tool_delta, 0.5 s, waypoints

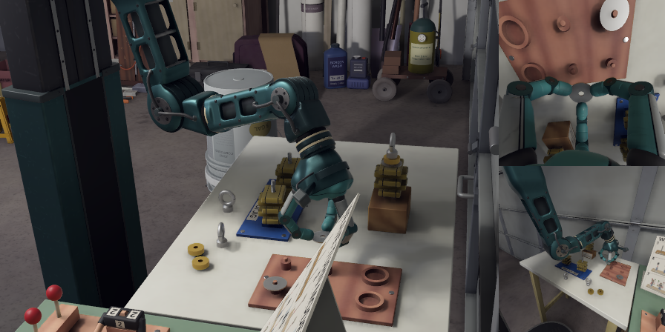R 91 590 983, 0 100 0, -57 0 82, 30, tips 0 -25 136, 20 11 136, -19 11 136. Base. Camera 647, -2 42 91, 100 5 0

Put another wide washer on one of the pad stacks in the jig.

R412674447499500504485t500501500i498497498m501498500 B500500500
